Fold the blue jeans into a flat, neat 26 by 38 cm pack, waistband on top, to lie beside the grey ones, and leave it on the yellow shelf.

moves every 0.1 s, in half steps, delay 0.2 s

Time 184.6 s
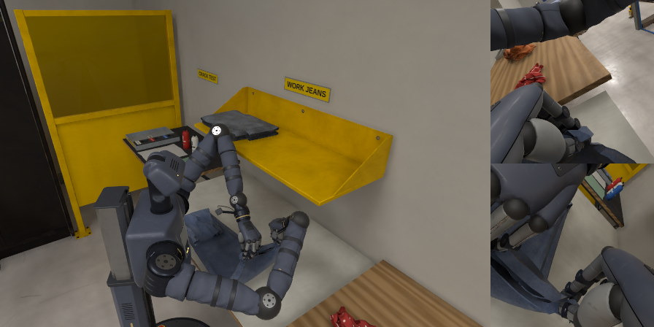C527 R537720507504599515444489582003t516533624i521550625m505552626r487547622l472549610e519704416 L504721484492596475445517582000t513464625i522452625m502448626r488451622l472451609e475627573

R504502493 L500500494500502500500 B500500508
R502500491500502500500 L498500493 B500500510
R504500490500502500500 L500500492501502501500 B500500512
R505500486501504499500 L500502489501504501500 B500500514
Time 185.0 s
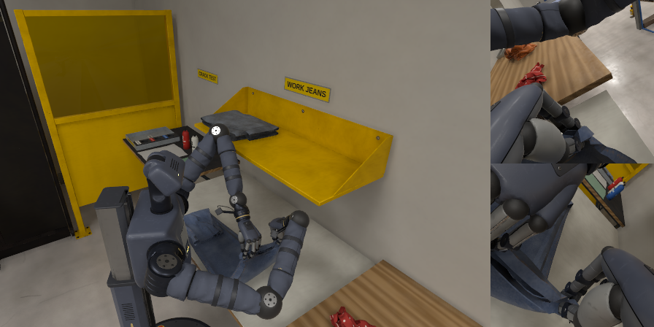C527 R537720507504599515443490582003t516533624i521550625m505552626r487547622l472549610e520704417 L504721485493596475444517581000t513464625i522452625m504448626r487451622l472451609e474627573

R508502480501504499500 L499502486500504500500 B500500516
R508502477500506500500 L502500483500504500500 B500500518
R507500474500506500500 L502500480500506500500 B500500519
R510500471500506500500 L501500479500508500500 B499500520
